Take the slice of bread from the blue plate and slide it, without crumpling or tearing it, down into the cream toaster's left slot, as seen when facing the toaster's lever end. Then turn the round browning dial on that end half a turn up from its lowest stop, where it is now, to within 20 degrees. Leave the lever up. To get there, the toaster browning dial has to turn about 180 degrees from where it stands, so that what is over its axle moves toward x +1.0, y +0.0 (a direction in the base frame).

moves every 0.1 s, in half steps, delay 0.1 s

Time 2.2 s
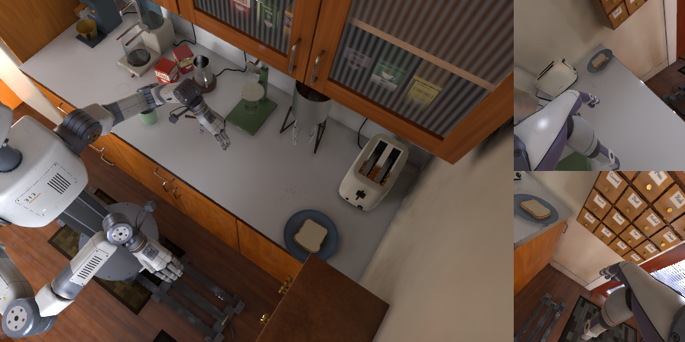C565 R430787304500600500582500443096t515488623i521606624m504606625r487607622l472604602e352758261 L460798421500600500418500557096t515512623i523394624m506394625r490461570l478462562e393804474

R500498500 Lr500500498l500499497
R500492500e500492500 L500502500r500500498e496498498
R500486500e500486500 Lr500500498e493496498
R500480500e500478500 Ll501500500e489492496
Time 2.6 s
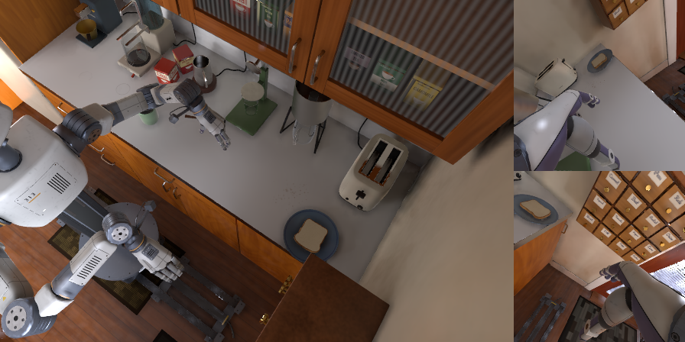C565 R430785304500600500582500443096t515488623i521606624m504606625r487607622l472604602e352756261 L460798421500600500418500557096t515512623i523394624m506394625r490461568l478461560e392803473

R500474500e500474500 Lr500499499e486490496
R500468500e500468500 Lr500499499e483488496
R500464500e500464500 L500502500e480486496
R500460500e500460500 Le479484494
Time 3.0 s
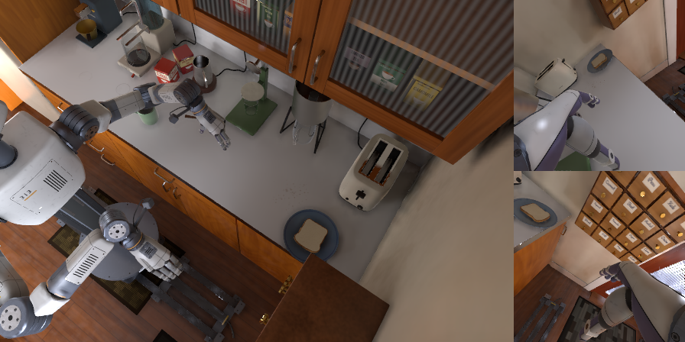C565 R430778304500600500582500443096t515488623i521606624m504606625r487607622l472604602e352750261 L460798421500600500418500557096t515512623i523394624m506394625r490460567l479461560e389800473

R500460500e500460500 Le479482494
R500460500e500460500 Le479482494
R500460500e500460500 Le479480494
R500462500e500460500 L500500500e479478494
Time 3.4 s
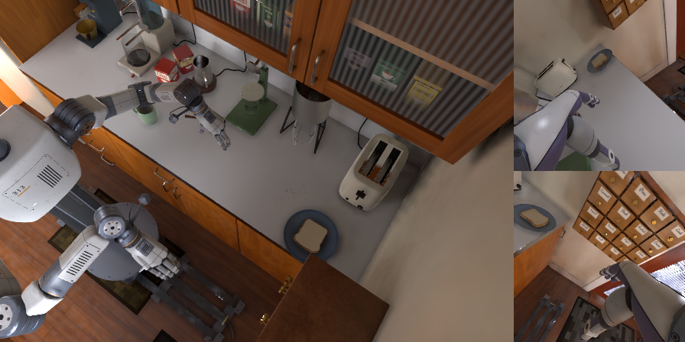C565 R430769304500600500582500443096t515488623i521606624m504606625r487607622l472604602e352741261 L460798421500600500418500557096t515512623i523394624m506394625r490460566l479461560e384796471

R500464500e500464500 Le480478496
R500470500e500468500 Le483482496
R500476500e500474500 L500500500e488486495
R500480500e500480500 Le492488497
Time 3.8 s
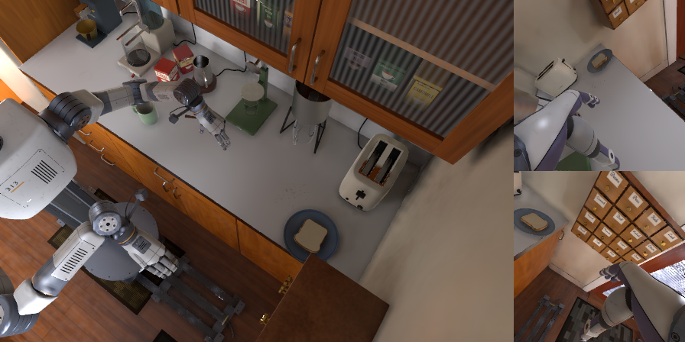C565 R430763304500600500582500443096t515488623i521606624m504606625r487607622l472604602e352734261 L460798421500600500418500557096t515512623i523394624m506394625r490460566l479461560e381792470

R500486500e500488500 L500498500
hold
hold
hold
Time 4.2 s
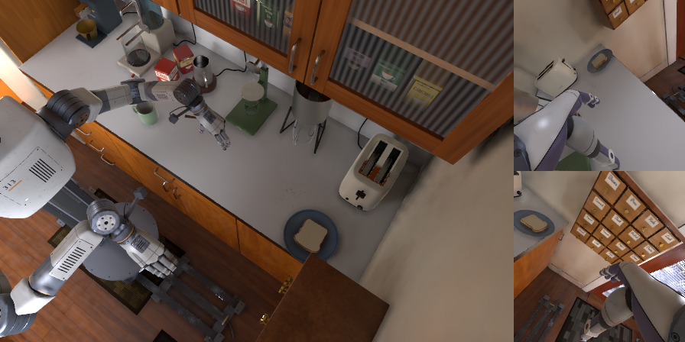C565 R430761304500600500582500443096t515488623i521606624m504606625r487607622l472604602e352732261 L460798421500600500418500557096t515512623i523394624m506394625r490460566l479461560e380791470

R478498514e497492497 L503500497t500490501i500508501m500511500
R456498531e489470491 L504500496t500488501m500512500
R436498543e484446490 L504500496t500493501i500507501m500505500
R426500549e488458495 L506498495i501501500m501500500
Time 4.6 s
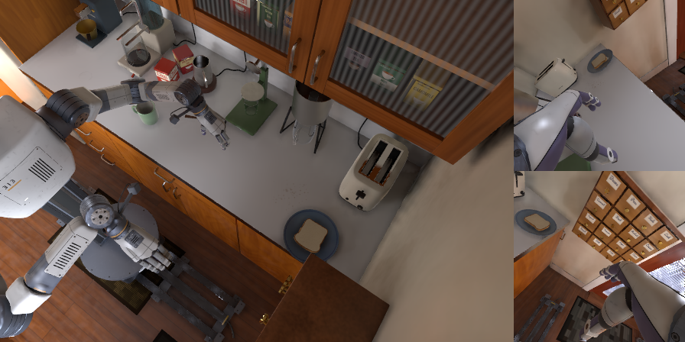C565 R422761310500600500582499443096t515488623i521606624m504606625r487607622l472604602e350726259 L461798420500600500418500557083t515502624i523403625m506404625r490460566l479461560e380791470

R419498556e492462499 L509498495t500494501i500504500m500503500r500500499l500500499
R413500561e491440508 L510500494t500498500i500502500m500503500l500501500
R408500562e489416518 L510500494t500492501i500503501m500504500r500500499l500500499
R405500565e493416528 L510500494t500502500i500499500m500501500r500500501l500500501
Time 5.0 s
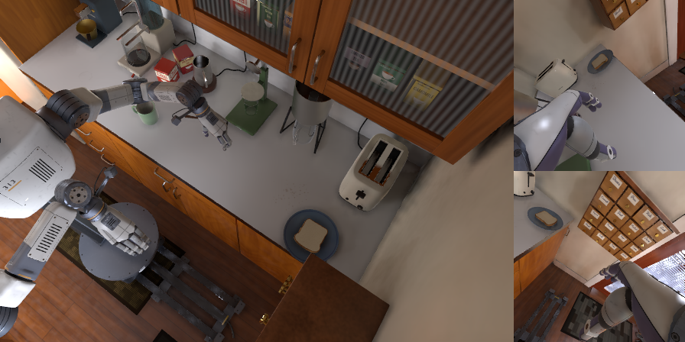C565 R404761322501600500582499443096t515488623i521606624m504606625r487607622l472604602e348714261 L463798419500600500418500557077t515498625i523406626m506406625r490460566l479461559e383790470

R407498564e495420537 L510498494t500503499i500500499m500499500r500500501
R411498562e502434541 L510498494i500500499
R416498558e501432550 L510500494
R423500555e504444550 L509502495
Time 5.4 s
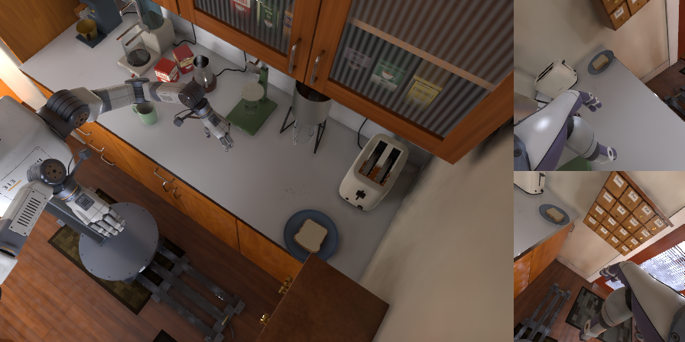C565 R385761335501600500582499443096t515488623i521606624m504606625r487607622l472604602e347698269 L465798418500600500418500557080t515501624i523406625m506406625r490460567l479461560e385789470

R435500547e504456547 L507500496
R447498539e497452545 L504498496
R469498522e492462531 L503498497
R488500508 L501500499
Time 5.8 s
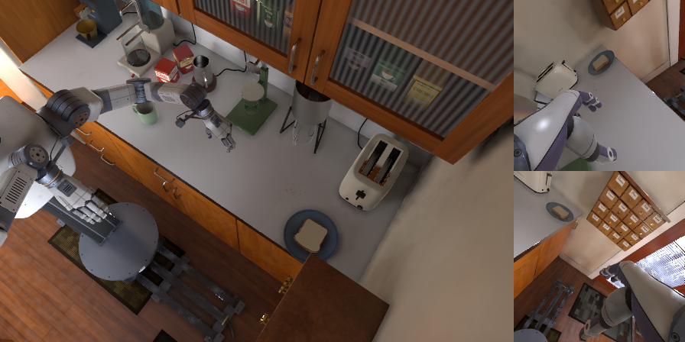C565 R373761343501600500582499443096t515488623i521606624m504606625r487607622l472604602e347689279 L466798417500600500418500557080t515501624i523406625m506406625r490460567l479461560e386788469

hold
hold
hold
hold
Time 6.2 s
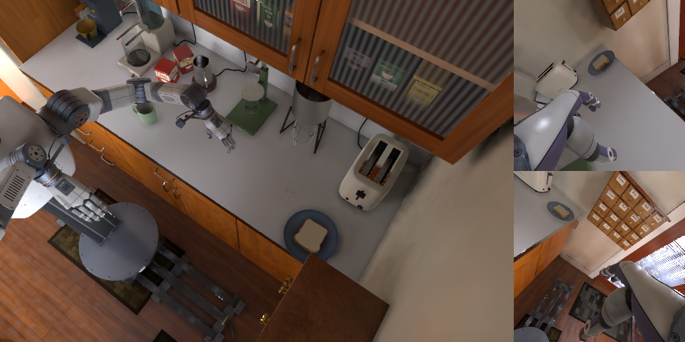C565 R373761343500600500582500443096t515488623i521606624m504606625r487607622l472604602e347689279 L467798417500600500418500557080t515501624i523406625m506406625r490460567l479461560e386789469

Le502516485
Le507542457
Le510558433
Le513558421
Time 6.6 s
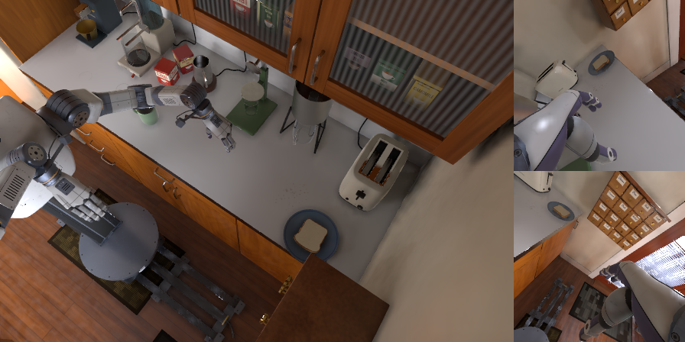C565 R373761344500600500582500443096t515488623i521606624m504606625r487607622l472604602e347689278 L466798417500600499418500557080t515501624i523406625m506406625r490460567l479461560e387796461

Le516550419
Le518544418
Le520536413
Le518528420
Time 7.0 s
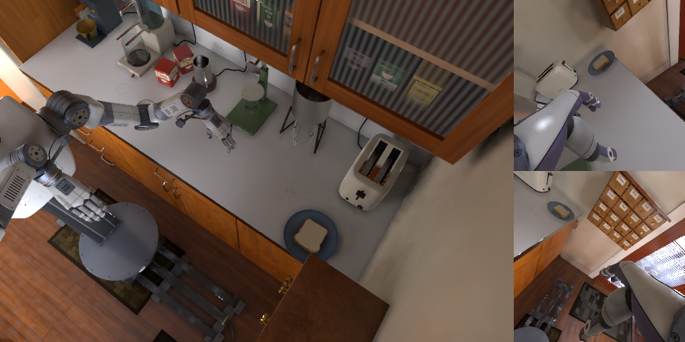C565 R373761343500600500582500443096t515488623i521606624m504606625r487607622l472604602e347689278 L466798417500600499418501557080t515501624i523406625m506406625r490460567l479461560e391806443

L500500497
hold
hold
hold
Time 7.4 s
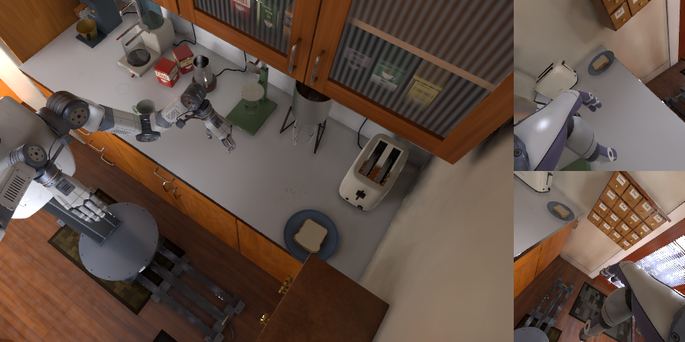C565 R373761343500600500582500443096t515488623i521606624m504606625r487607622l472604602e347689278 L466798417500600500418500557080t515501624i523406625m506406625r490460567l479461560e392808438

B501500500
B507500500
B516500500
B525500500
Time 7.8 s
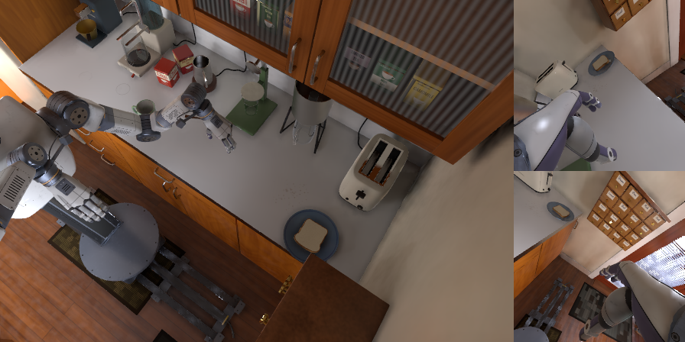C565 R375761342501600500582499443096t515488623i521606624m504606625r487607622l472604602e350689277 L468798415501600500418501557080t515501624i523406625m506406625r490460567l479461560e394808436

L507504496501500501500 B534500500
B542500501
B550500501
B555500501
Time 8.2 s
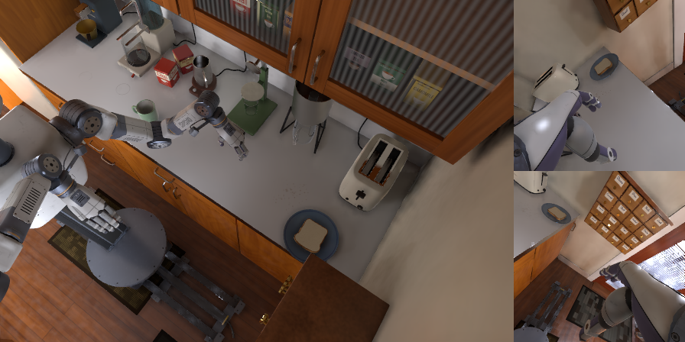C565 R390761332500600500582500443096t515488623i521606624m504606625r487607622l472604602e364689267 L483798406500600500418500557080t515501624i523406625m506406625r490460567l479461560e409807426

B560500500
B565500500
L501500499 B568500501
Le502502493 B569500501
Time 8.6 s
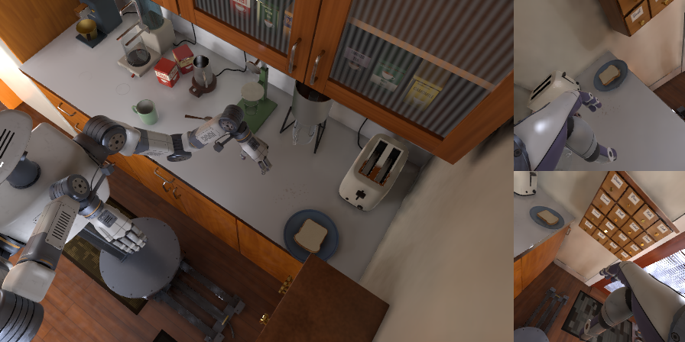C565 R413761316500600500583500444096t515488623i521606624m504606625r487607622l472604602e387689251 L506798390500600500418500557080t515501624i523406625m506406625r490460567l479461560e431807411

B570500501
B569500501
B566500501
B563500500
